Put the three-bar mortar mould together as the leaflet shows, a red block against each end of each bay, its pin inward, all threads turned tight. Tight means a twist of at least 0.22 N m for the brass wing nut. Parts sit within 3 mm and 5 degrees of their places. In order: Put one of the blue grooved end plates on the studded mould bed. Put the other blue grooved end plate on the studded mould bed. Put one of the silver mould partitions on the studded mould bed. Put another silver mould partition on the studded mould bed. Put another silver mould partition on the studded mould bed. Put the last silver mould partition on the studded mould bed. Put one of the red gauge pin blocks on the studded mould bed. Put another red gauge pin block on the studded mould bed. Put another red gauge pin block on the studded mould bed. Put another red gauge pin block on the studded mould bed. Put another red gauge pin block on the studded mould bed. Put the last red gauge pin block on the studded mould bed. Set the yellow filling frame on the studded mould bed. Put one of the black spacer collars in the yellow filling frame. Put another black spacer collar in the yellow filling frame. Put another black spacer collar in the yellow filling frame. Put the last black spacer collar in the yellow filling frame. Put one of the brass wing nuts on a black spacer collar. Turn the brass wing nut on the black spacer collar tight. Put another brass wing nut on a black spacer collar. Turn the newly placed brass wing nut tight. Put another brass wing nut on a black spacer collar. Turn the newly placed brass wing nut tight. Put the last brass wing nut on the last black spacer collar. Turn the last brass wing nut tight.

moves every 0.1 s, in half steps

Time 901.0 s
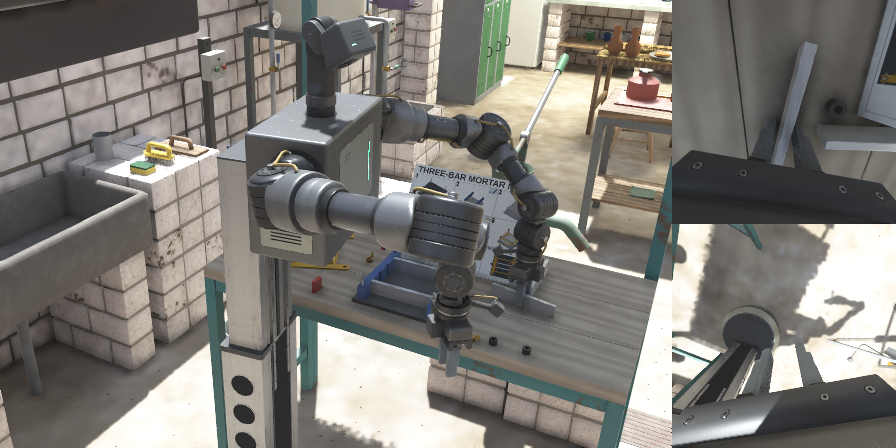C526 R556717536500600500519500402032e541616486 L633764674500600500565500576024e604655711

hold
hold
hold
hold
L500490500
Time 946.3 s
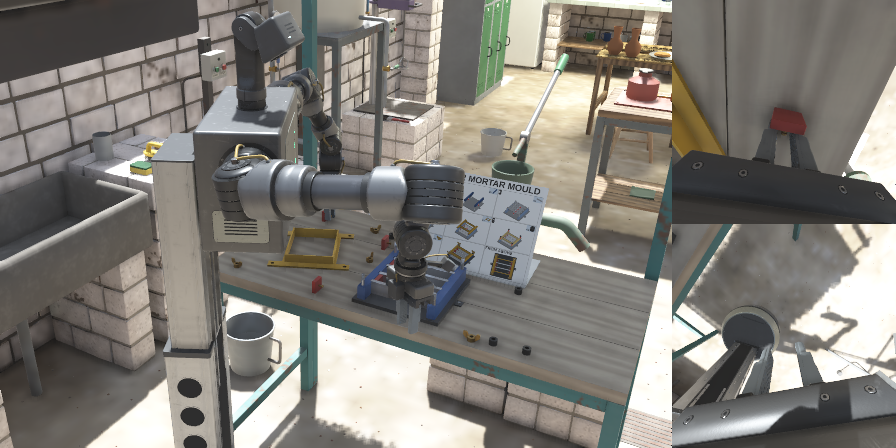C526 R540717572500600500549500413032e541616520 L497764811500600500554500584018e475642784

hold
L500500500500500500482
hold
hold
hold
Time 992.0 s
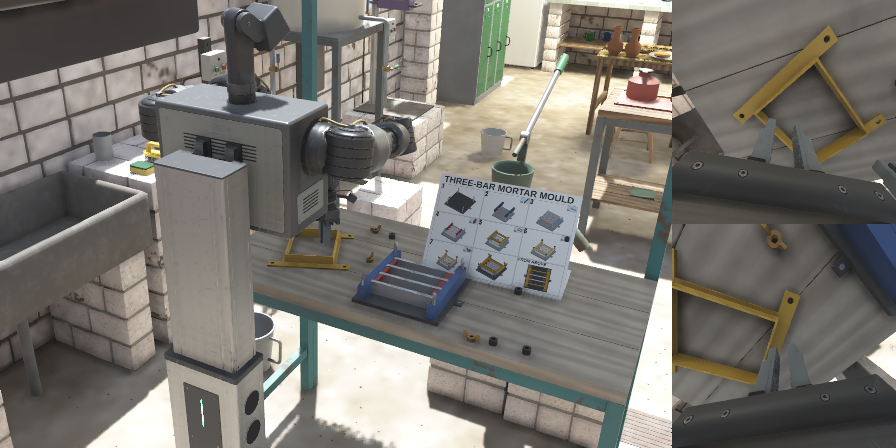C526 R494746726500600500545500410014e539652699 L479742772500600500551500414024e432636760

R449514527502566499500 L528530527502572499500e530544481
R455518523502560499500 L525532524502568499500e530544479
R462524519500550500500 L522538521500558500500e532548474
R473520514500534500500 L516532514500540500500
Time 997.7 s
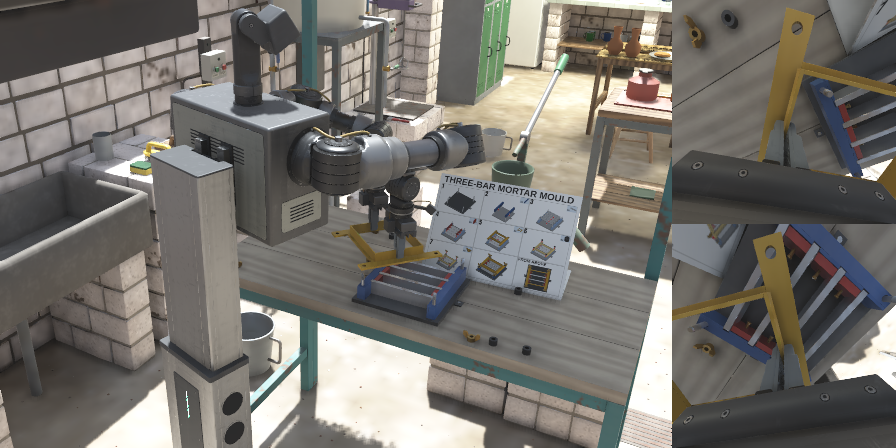C526 R548739693500600500533500406004e576640650 L532739737499600500533500406003e476646750

L494494502499500498500 B500500484
R493494506
L495496504
hold
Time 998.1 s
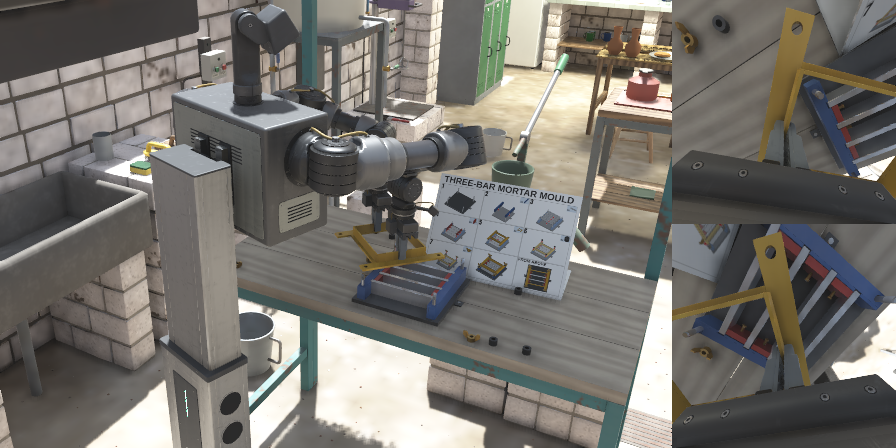C526 R548739692500600500532500405004e576640647 L533739737499600500532500405003e479646750

hold
hold
R508490492500494500500 L499488490500494500500
R518484489500488500500 L499484482500488500500
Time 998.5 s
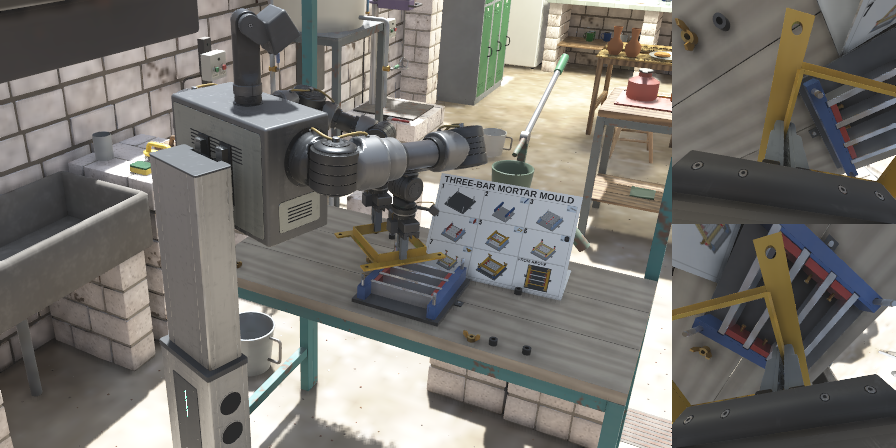C526 R549738691500600500535500406004e576640646 L533738736499600500535500406003e479646750

R531484485500480500500 L500484471500480500500e507492494
R540488481500474500500 L500486463500474500500e512490490
R547490476500470500500 L503490451500470500500e513492486
R551492475500468500500 L504492447499468498500e517494485
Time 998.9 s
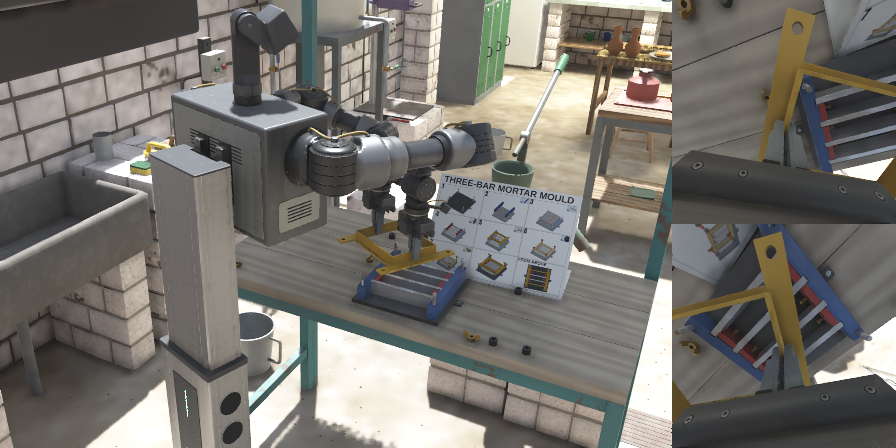C526 R558737687500600500553500415004e580637641 L533737728499600499553500415003e481645748

R552494477500466500500 L503494445499466498500e521494480
R549496482500466500500 L503496445499466498500e523498477
R547498483499466498500 L505498445499468498500e522500475
R547500483500466500500 L506500440499468498500e527500470
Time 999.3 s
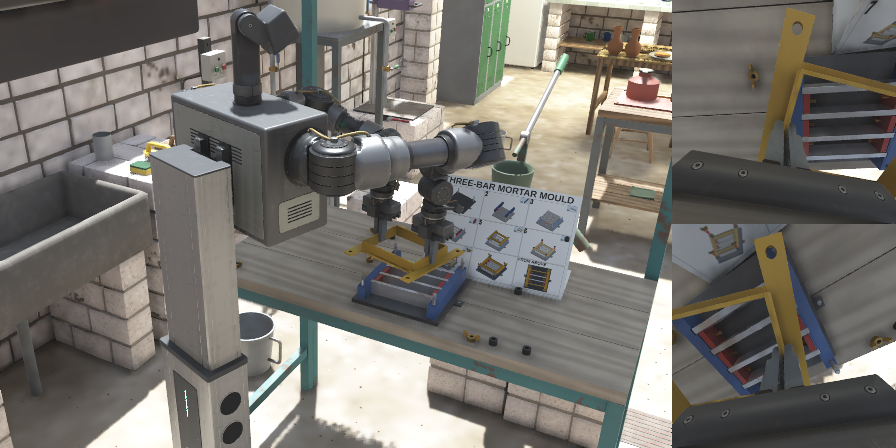C526 R569738684500600500573500432004e584635635 L535738716500600499573500431003e485645743

R546500485500466500500 L509500442502468499500e527504463
R544504486500468500500 L511504441502470499500e523512463
R534510488499474498500 L507510450499476498500e519518470
R523510494499480498500 L504512463499482498500e516516475
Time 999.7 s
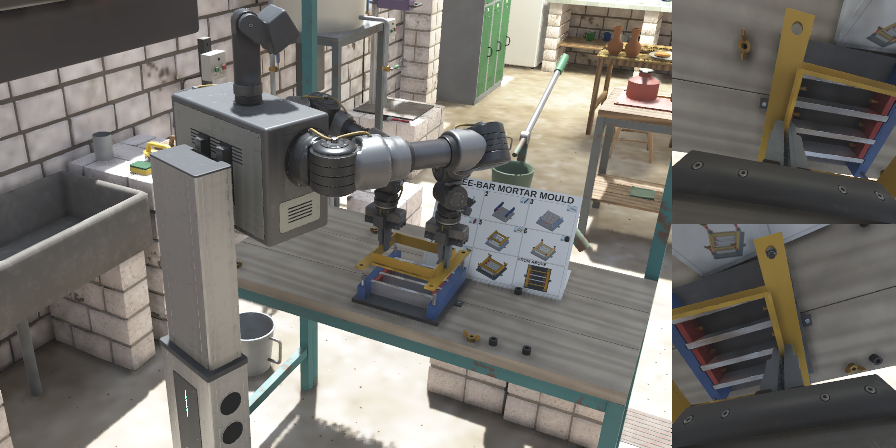C526 R578740681500600501586500449004e585634632 L537740705500600500586500449003e490647736

R512506497 L500506479500490500500e510510483
L498498492500498500500e506500492
hold
hold
R498494501500500500500
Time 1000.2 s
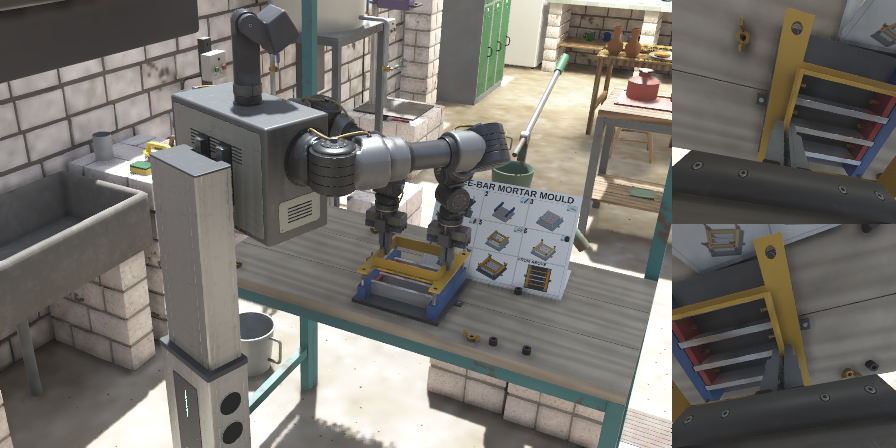C526 R579741681500600500588500452004e585635632 L537741704500600499588500452003e491649734

R498494501
hold
R498496501 L498498499
R498502501 L496502499
R496506501 L496506499502502499500
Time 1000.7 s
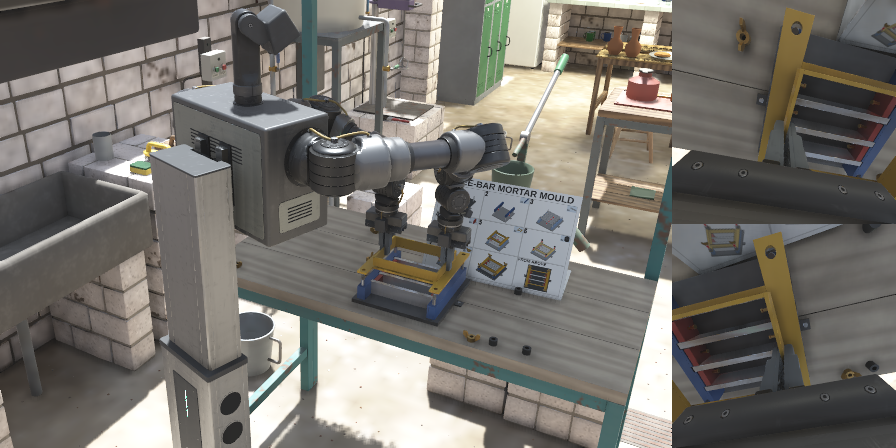C526 R579742681500600500588500452004e585635632 L537742704500600499588500452003e491649734

R498508501 L498506499
R498508499 L498508499
R498508499 L498508499
R498506499 L498506499
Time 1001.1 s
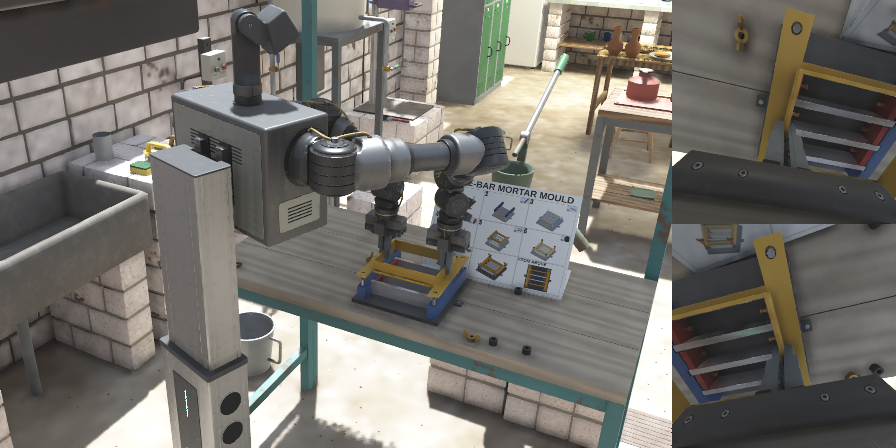C526 R578745681500600501588500452004e585637632 L537745704499600500588500452003e491651733

hold
hold
hold
R498504499 L498506499
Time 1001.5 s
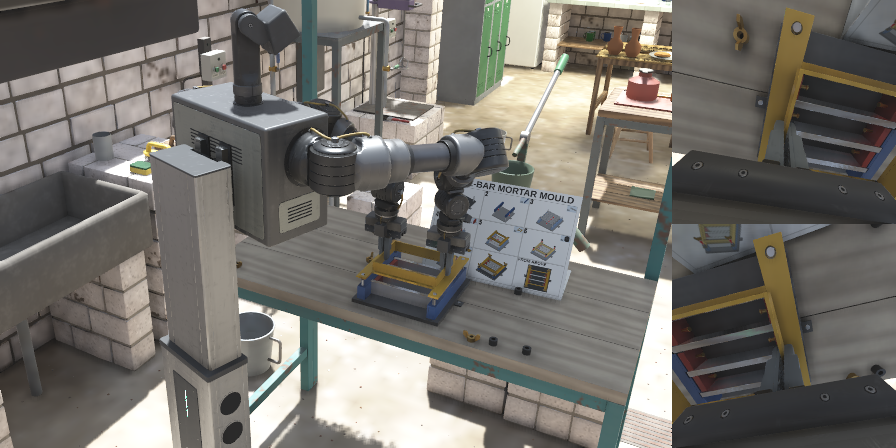C526 R579746681500600501588500452004e585638632 L537745704500600500588500452003e491651733

R498516501 L498516499
R498524501 L498524499
R500522500 L499522498
R499514498 L497514497
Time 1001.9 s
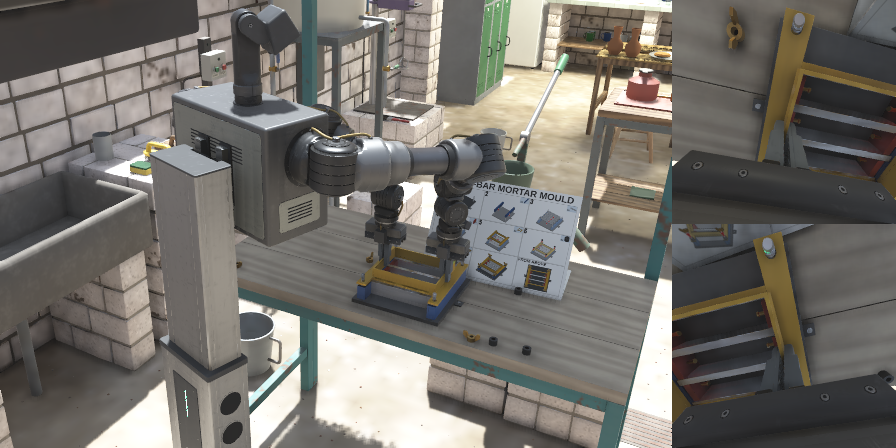C526 R579751681500600500588500452004e584642633 L537751704500600500588500452003e490655732

R498506499 L497506497
L498500499
R498496499
hold
hold
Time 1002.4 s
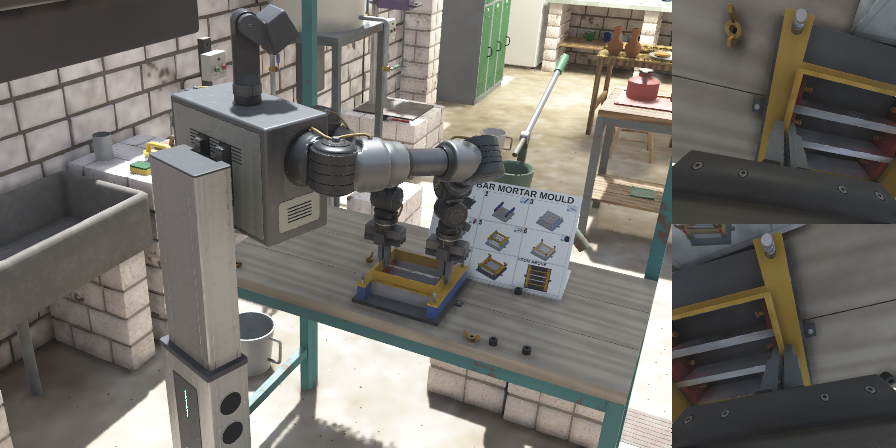C526 R578752681500600500588500452004e584643634 L537752704500600500588500452003e490656731

R498500501500500500532 L498500499502500499516
hold
hold
hold
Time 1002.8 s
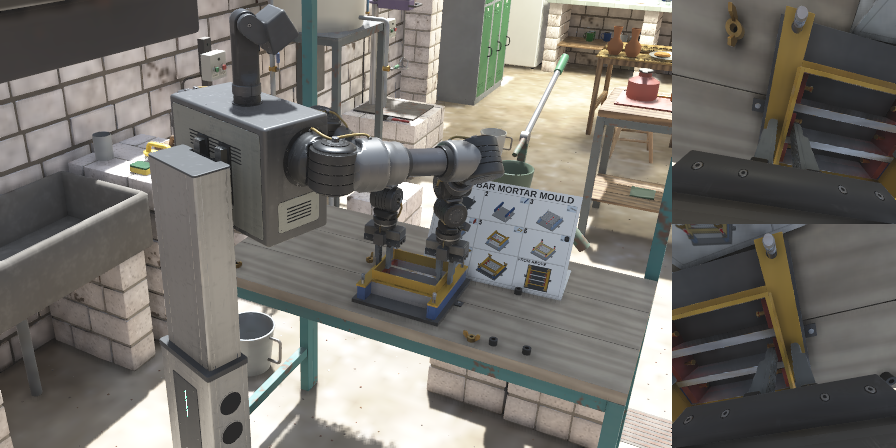C526 R578752681500600501588500452028e584643634 L537752703500600500588500452019e491656731

L501500502500500500500
hold
R499488498 L500486500
R499464498 L500464500
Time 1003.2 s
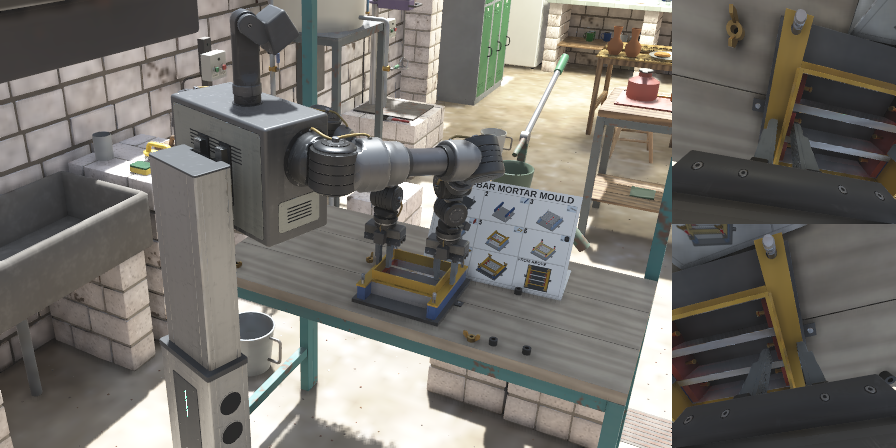C526 R578750681500600500588500452036e584643634 L537750704500600500588500452019e491655731

R501438498 L495436504
R502418493 L485416506e495434533
R512424470498506501500 L465412516e488416545
R530456436498514501500 L440424529e471412560
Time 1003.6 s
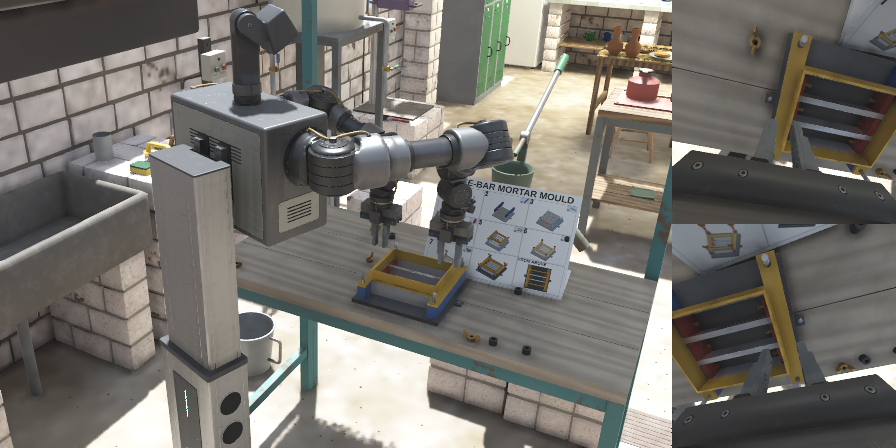C526 R580736677500600500586500450036e587632629 L532734706500600500588500452019e489643738

R541488410500520500500 L416440542e452434575
R545506402500520500500 L408454544e438452577
R546516404501520502500e523516404 L405462547e432456571
R547522406501520502500e518522400 L402466550e433446564
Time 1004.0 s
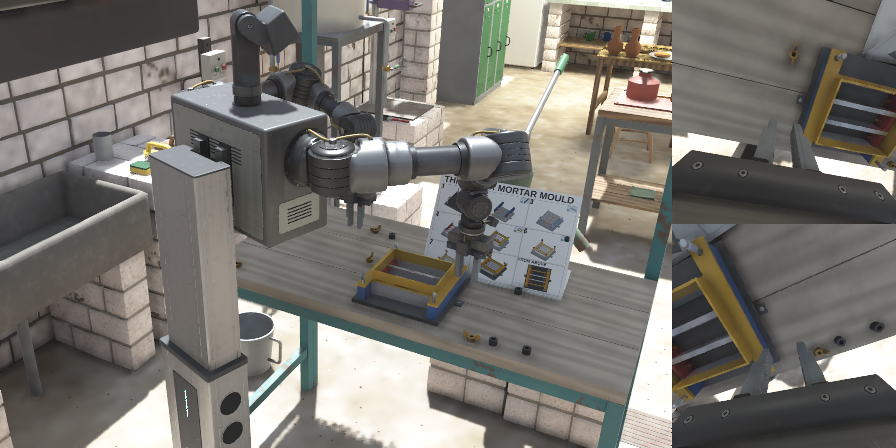C526 R589737659500600501579500439036e593632609 L516725714501600501588500452019e477631753

R545526402500520500500 L399472549
R544528405499520498500 L401474548
R541536408498520501500 L401480548
R540538418500518500500 L405480547
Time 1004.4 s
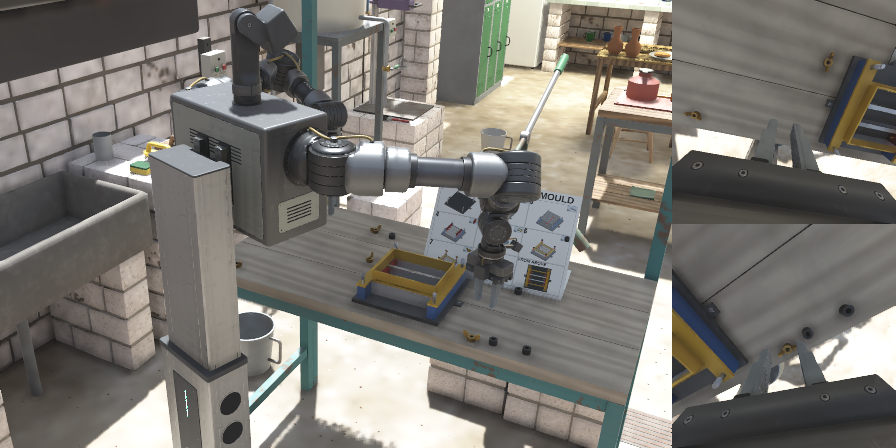C526 R599744637500600500568500427036e594636591 L493719725501600500588500452019e461624766

R533540433500514500500e495534439 L418484541
R524540452499510498500 L434488533e436482530
R515530471500506500500 L456494521
R507514490
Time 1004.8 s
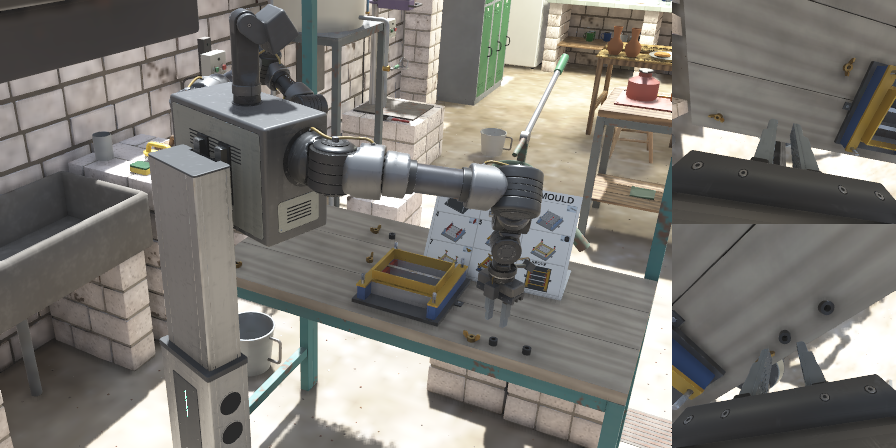C526 R604751629500600500563500423036e593641583 L481716731501600500588500452019e447621773

L494502502
L501500502
hold
R498502499
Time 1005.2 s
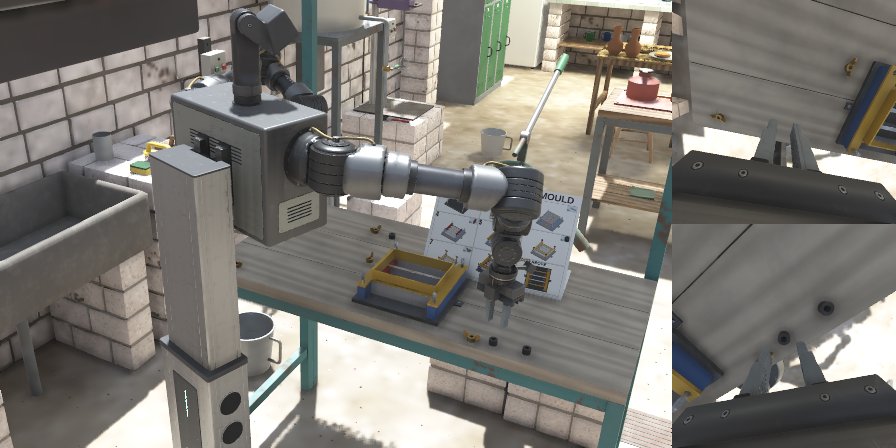C526 R604751628500600500563500423036e593642582 L481717732500600500588500452019e446621773

R496514499
R496530499
R500546500
R501554502
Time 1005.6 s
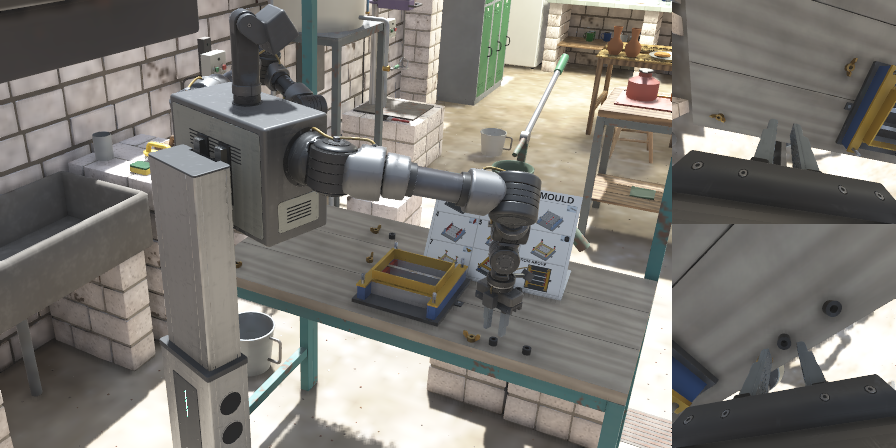C526 R603759628500600500563500423036e593646584 L481717732500600500588500452019e446621773

R500552500
R500542500
R500524500
hold
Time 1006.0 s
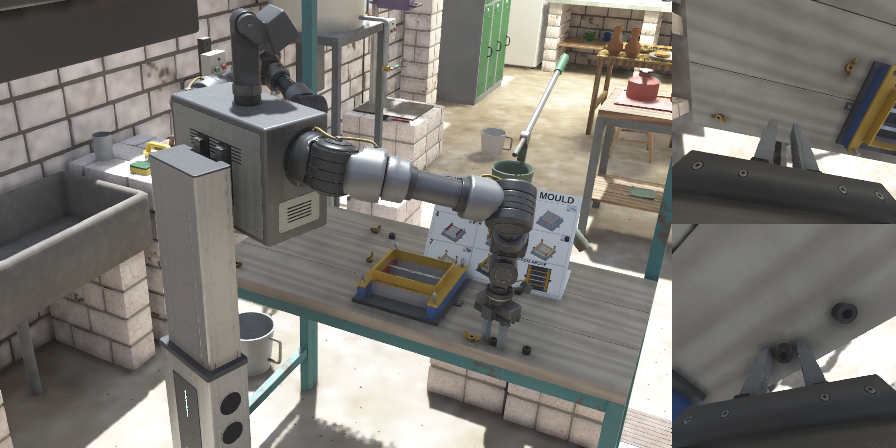C526 R603766628500600500563500423036e592652587 L481717732500600500588500452019e446621773

hold
hold
R500500500500500500464
hold
hold
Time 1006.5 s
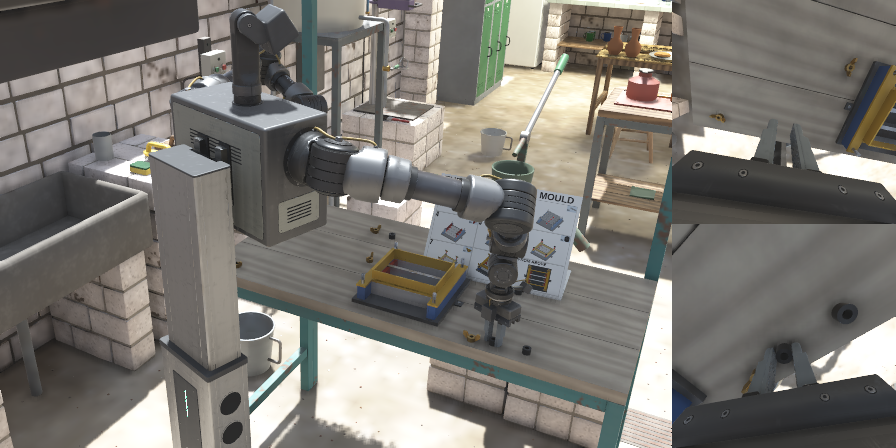C526 R603766628500600500563500423023e592652587 L481717732500600500588500452019e446621773

hold
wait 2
R500490500
R500474500
R498452501
